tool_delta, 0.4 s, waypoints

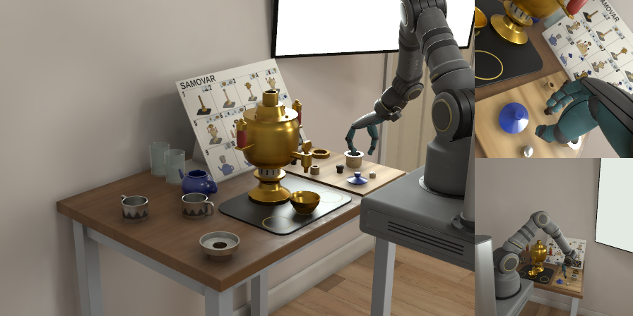R 335 634 1771, 0 100 -1, -91 0 41, 32, tips 13 17 105, 20 62 105, 5 62 105. Base. Camera 730, 0 35 94, 100 1 0

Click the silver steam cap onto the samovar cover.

R470473558499499493501t500500501i500500500m500500500 B500500500
